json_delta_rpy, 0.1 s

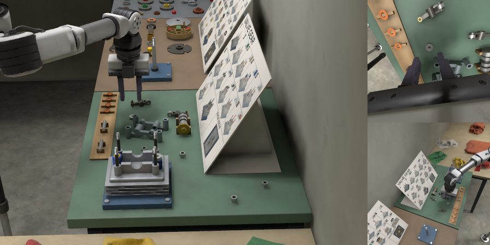R 616 -15 76, 0 0 -100, 100 1 0, 36. Base. Camera 748 -1532 890, 1 86 -51, 100 -2 -1

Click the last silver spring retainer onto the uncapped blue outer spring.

{"arm": {"position": {"x": 0.0, "y": 0.0, "z": -3.5}}}
